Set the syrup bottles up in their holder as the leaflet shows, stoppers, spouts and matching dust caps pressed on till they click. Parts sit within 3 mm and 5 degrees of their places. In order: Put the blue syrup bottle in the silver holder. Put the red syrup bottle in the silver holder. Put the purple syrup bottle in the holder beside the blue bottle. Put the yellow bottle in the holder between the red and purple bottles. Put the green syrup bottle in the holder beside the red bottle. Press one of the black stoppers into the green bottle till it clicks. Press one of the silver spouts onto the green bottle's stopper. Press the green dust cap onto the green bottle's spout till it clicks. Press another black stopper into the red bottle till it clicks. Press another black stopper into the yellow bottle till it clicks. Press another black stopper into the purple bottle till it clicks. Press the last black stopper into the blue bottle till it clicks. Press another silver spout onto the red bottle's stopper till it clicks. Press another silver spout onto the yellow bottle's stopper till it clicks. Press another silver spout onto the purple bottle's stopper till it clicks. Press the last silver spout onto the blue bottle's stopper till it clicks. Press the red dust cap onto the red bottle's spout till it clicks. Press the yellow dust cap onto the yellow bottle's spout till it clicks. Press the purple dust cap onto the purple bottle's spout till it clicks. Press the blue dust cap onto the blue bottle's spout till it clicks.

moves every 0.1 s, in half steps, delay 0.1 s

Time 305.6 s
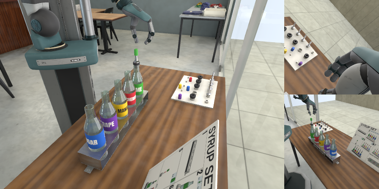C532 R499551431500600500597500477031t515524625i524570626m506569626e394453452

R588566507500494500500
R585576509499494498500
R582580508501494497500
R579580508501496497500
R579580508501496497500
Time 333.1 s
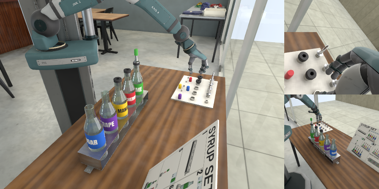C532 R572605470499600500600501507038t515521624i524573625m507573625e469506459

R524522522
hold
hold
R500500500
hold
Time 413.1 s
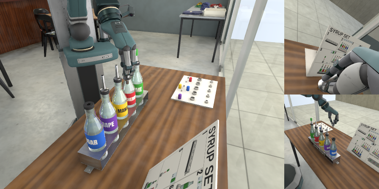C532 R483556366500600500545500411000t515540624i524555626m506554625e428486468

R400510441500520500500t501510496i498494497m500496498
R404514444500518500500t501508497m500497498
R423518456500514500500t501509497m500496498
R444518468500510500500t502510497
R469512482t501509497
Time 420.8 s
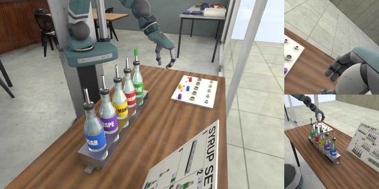C532 R522576429500600500581500441028t515526624i524568625m507568625e434480488

R568544583500480500500
R568544583500480500500
R570544584500480500500
R568546586501480498500
R568546583501482498500
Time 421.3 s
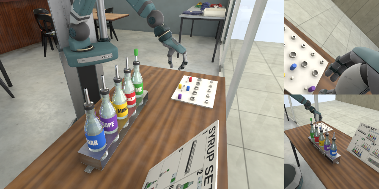C532 R539588450499600500590501457028t515526624i524568625m507568625e445484490

R568546583501482498500
R568546583500482500500
R567546584500482500500
R565548583500482497500
R565550580500484497500
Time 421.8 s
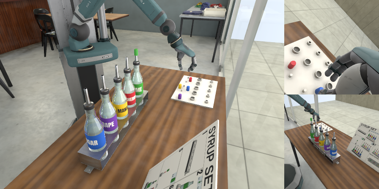C532 R557600470499600500596501473028t515526624i524568625m507568625e459493493

R561550575501484498500
R549544561500488500500
R534536545501492498500
R518520523
R506508509
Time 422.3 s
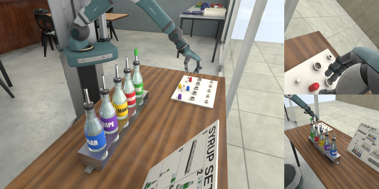C532 R569611485499600500599501483028t515526624i524568625m507568625e471504498

hold
hold
R500524500
R500548500500498500500
R500554500
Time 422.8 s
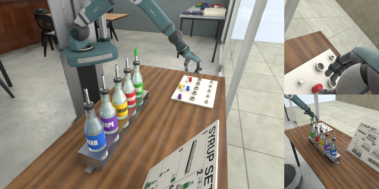C532 R569615486500600500599500483028t515526624i524568625m507568625e473505498

R500540500
R500522500
R500508500500500500500
hold
hold
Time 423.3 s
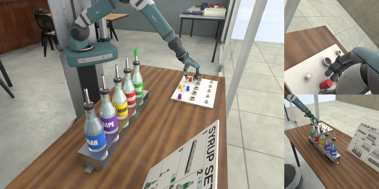C532 R570622486500600500599500484028t515526624i524568625m507568625e476510498

Rt500504500i500496500m500495500
hold
Ri500496500m500495500
Rt500503500i500496500m500495500
Rt500503500i500496500m500495500
Rt500503500i500496500m500495500
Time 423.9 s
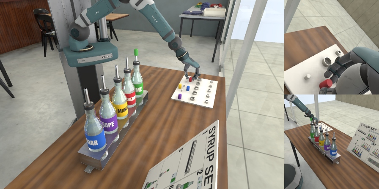C532 R570622486500600500599500484018t515530624i524564625m507562625e476510498

Rt500503500i500495500m500495500
Rt500503500i500495500m500497500
Rt500499500i500495500m500500499
Ri500495500m500501499
Rt500503499i499499499m500497499
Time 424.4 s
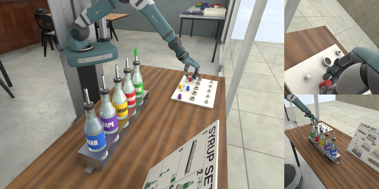C532 R570622486500600500599500484011t516531624i524557626m507558626e476510498

Rt500509498i499499499m499495499
Ri499500499
Ri500498499
R498486499i499497499m500496498
R498462499t500507498i499496499
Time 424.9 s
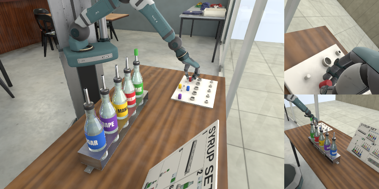C532 R570622486500600500599500484010t516533624i524557625m506557626e476510498

R490434493500502500500m500495498
R480412483500504500500t500508498
R467404471500506500500
R454410461500508500500t500509498
R444420451500510500500t500510497i499496498m500494497
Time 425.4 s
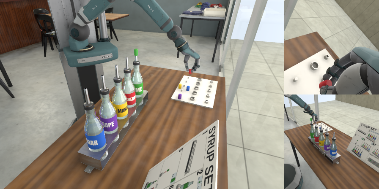C532 R566605483500600500598500481009t516533624i523557625m506557625e467499498

R438428446500512503500
R432434440500514503500
R429440438500514500500
R426444435500516500500
R424446434499516502500
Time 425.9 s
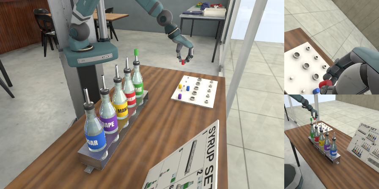C532 R550587469501600500596500471009t516533624i523557625m506557625e450486496

R426448432500516503500
R426450432500518503500
R424450431500520500500
R422450430500520500500
R422450430499520502500
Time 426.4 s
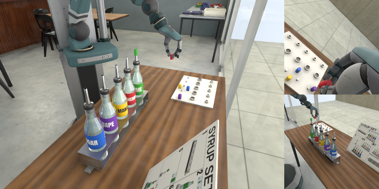C532 R531573453501600500590500456009t516533624i523557625m506557625e433478496

R422450430500520503500
R424448431499520502500
R422448430499520502500
R422450430499522502500
R421450429499522502500
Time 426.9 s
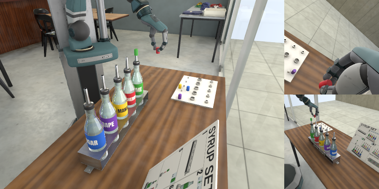C532 R512560437500600500581500441009t516533624i523557625m506557625e420474499

R419452428499522502500
R419456428499524502500
R418466426502524501500
R416480425502526501500
R428500436499520502500
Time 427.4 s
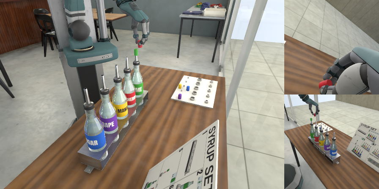C532 R492549420500600500567500426009t516533624i523557625m506557625e412473502

R449522455499514502500
R472530474t499510497i500497499
R487520488
hold
hold
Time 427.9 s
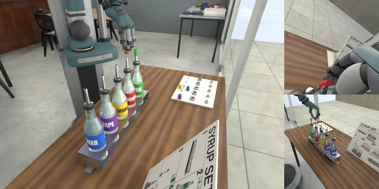C532 R482552411500600500559501419009t515533624i524557625m506557625e412473501

hold
hold
R501506498
R501512498
R501516498
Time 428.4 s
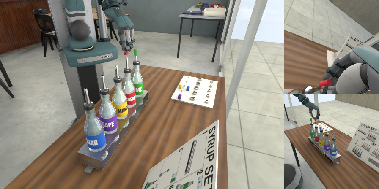C532 R481553411500600500559500419009t515533624i524557625m506557625e412473500

R500516500
R500518500
R500518500
R500512500
Rm499493496
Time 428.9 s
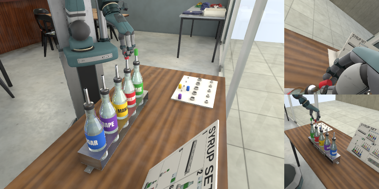C532 R481557411499600500559501419009t515533624i524557625m506557625e413473499

hold
hold
R501508498t500516495i499494499m500490496
R501516498t501523491i498491497m500487494
R501522498
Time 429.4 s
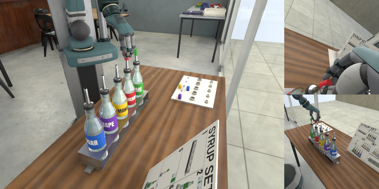C532 R481559410500600500559500419008t515534624i524556625m506556625e414473498

R500522500t501523491i498490496m499486493
R499520502
R499522502
R502522501
Rt503523491i497490496m497488494
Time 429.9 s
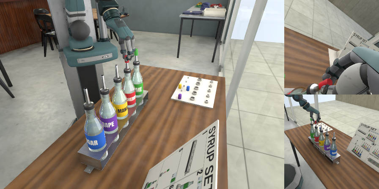C532 R481561410500600499559499419007t515534624i525555625m509556625e415474497

hold
hold
hold
R499514502t502517494i498493497m499491496
R499510502t502512496i498495498m499493497
R500506500t502509498i498497499m500495498
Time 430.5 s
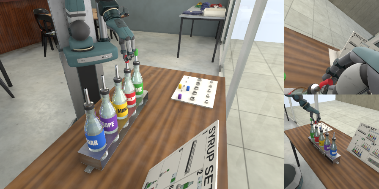C532 R482561410500600499559500419006t514534624i524555625m506556625e415474497

R500504500t502507499i499498500m500496499
R500500500t501505499i499498500m500497499
R500498500t501505499i500499500m500498500
R500498500t501504499
R500496500t501503499
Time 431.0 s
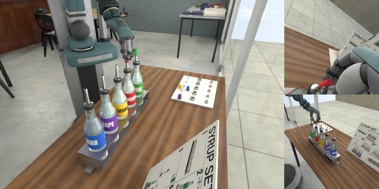C532 R482561410500600500559500419009t514533624i524556625m506556625e414474498

hold
Rt501503499i499499499m500498499
hold
Rt500503500
Ri500499500
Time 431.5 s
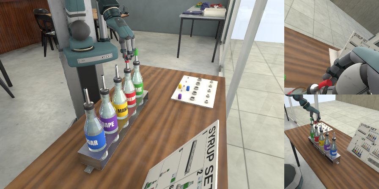C532 R482561410500600500559501419010t515532624i524557625m507556626e414474498

Rt500502499
R500496500t500501499i500499500m500499500
R500492500t500499500i500501500m500501500
R502472501t500497500i500503500m500503500
R512456504500498500500t500495500i500505500m500505500
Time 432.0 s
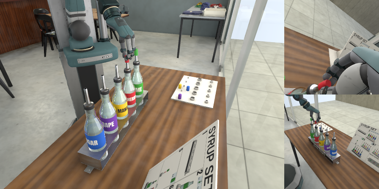C532 R482559410500600500559500419012t515530625i524558625m507557626e414474498

R543474512500490500500t500494500i500509500m500511500
R576506519500484500500t500496500i500508500
R591538528500480500500t500499500
R588552536500480500500
R581560548501482498500
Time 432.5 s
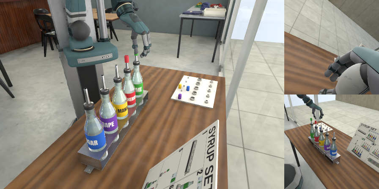C532 R497559415499600500568501426027t515525625i524567625m507568626e418474495

R578562556500482497500
R575564560500480497500
R572564564500480500500
R570564567500480500500
R569562568501482498500
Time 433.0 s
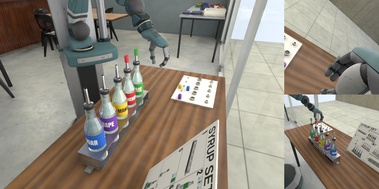C532 R515575428499600500579501439027t515526625i524568625m507568626e429478491

R565562570501482498500
R565562570501482498500
R565562570500482500500
R563562569500482500500
R562562571500482497500
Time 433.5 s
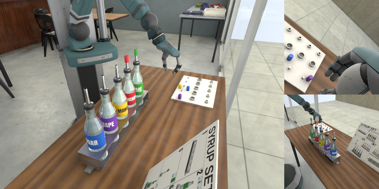C532 R532591445499600500588501453027t515526625i524568625m507568626e442483489

R562564571500484497500
R560564570501484498500
R555562563500484500500
R545554551500488500500
R531542535501492498500
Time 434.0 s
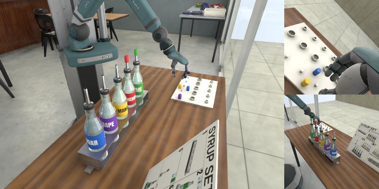C532 R547607461499600500594501466027t515526625i524568625m507568626e457492490

R515526521
hold
R500500503
hold
R502504501
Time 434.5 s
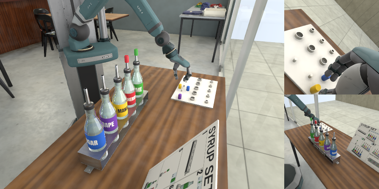C532 R550612465500600500595500468027t515526625i524568625m507568626e462496490

R502524501
R502546501
R500552500
R500542500
R500522500
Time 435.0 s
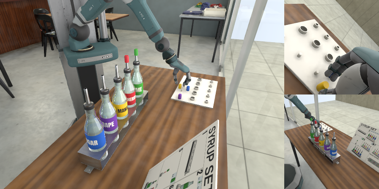C532 R550620465500600500595500468027t515526625i524568625m507568626e466500489

hold
R500500500
hold
hold
Rt500507500i500495500m500494500
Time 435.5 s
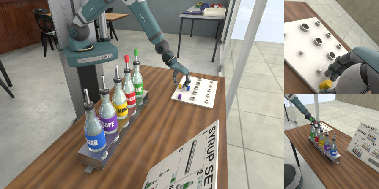C532 R550622465500600500595500468027t515526625i524568625m507568626e467502489

hold
Rt500507500i500495500m500494500
Rt500506500i500495500m500494499
Rt500505500i500495500m500494500
Rt500505500i500495500m500494500
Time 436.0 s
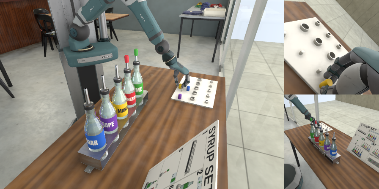C532 R550622465500600500595500468012t515534625i524561626m507561626e467502489

Rt500500499i500494500m500500499
Rt500504499i499499500m500497499
Rt501508498i499498499m499496498
Rt501513496i499497498m499493498
R498496499t501510497m499495498
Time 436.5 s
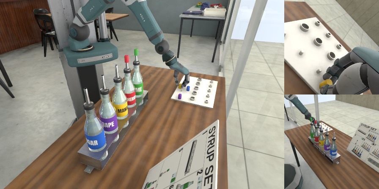C532 R550622465500600500595500468009t515534625i524558626m506559626e467502489

R498474499m500495498
R495448494
R483426480500504500500
R469416462500508500500
R458418446500512500500
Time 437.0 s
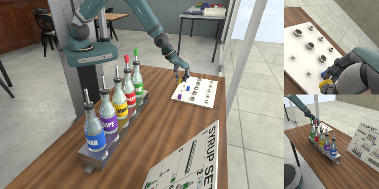C532 R548611463500600500594500466008t515535625i524558625m506559626e462497490

R449424437500516500500t500510497m500494497
R447432431502516501500t500511497i499495499m500493497
R445436427502518501500t500512496i499495498
R442440424500518500500
R440442423500518500500
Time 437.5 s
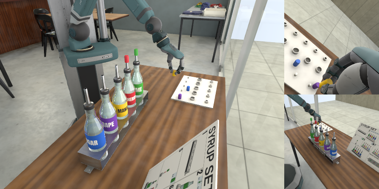C532 R535592446500600500588500453008t515535625i524557625m507559626e447486489

R438442422499518502500
R438444422499518502500
R437446421499520502500
R437446421500520500500
R437444421500520500500
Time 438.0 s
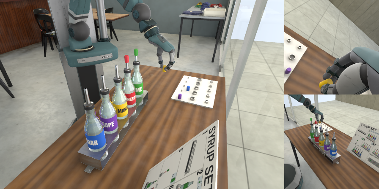C532 R519578427500600500579500439008t515536624i524558625m507559626e435480488

R436444422499520502500
R432446424500520503500
R430446426499520502500
R427444431500520500500
R424444434500520500500
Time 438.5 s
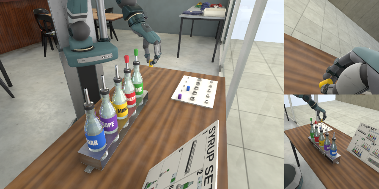C532 R503563409500600500567500426008t515536624i524558625m507559626e426478488

R418446439499520502500
R416446442499518502500
R410452450499520502500
R411464456500520500500
R428494466500516500500
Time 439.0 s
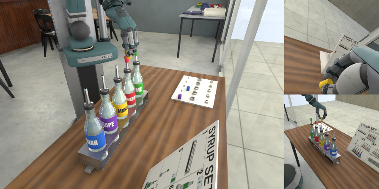C532 R483550395500600500553500415008t515536624i524558625m507559626e419476490

R452518477499510502500
R476520489
Rt500508498i499497500m499495498
hold
Ri499497499
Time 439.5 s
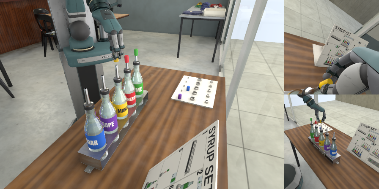C532 R474552391500600500548500412008t515535625i524558626m507559626e417475490

R500502497
R500508497
R500514497
R500518500
R500520500
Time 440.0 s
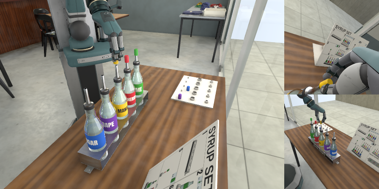C532 R474554391500600500548500412008t515535625i524558625m506559626e417475489

R500520500
R500520500
hold
hold
hold
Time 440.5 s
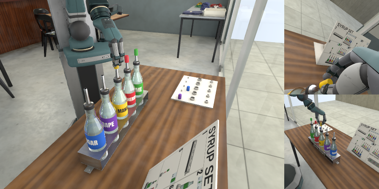C532 R474558391500600500548500412008t515535625i524558625m506559626e417476488

R499508502t500513496i499495499m500493497
R500516503t500518493i498492497m500490495
R502522501
R500522500
R500520500t501518494m499490496
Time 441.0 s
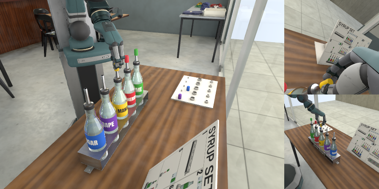C532 R474561391500600499548499412007t515536624i524557625m507558625e418476487

R500524500t502521493i499492498m499489496
R500524500t502523491i498491497m499488495
Rt504526489i498490496m499487494
hold
hold
R500516500t502519493i498493497m499490496
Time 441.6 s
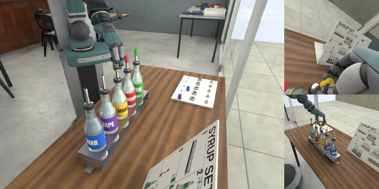C532 R474562391501600499548498412006t515536624i524557625m506558625e418476487

R500512500t502514495i498495498m499493497
R500508500t501511497i499496499m500494498
R500504500t501508498i499497500m500496499
R500502500t501507498i500498500
R500500500t501506498m500497499
R500498500i499499499
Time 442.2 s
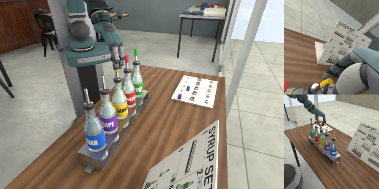C532 R474561391500600499548499412008t515535625i524557625m506558625e418476487

R500496500t501505499m500498499
Rt500504499
Ri500499500
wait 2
R500496500t500502500i500499500m500499500
R500492500t500499500i499500500m500499500
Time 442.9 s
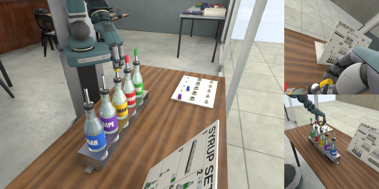C532 R474561391500600500548500412009t515535625i524558626m506559626e418476487

R503472500500500500500t500498500i500502500m500502500
R512456501500498500500t500496500i500504500m500504500
R541472508500492500500t500492499i500509499m500509499
R575506513502486501500i500507500
R591536518502482501500t500495500i500505500
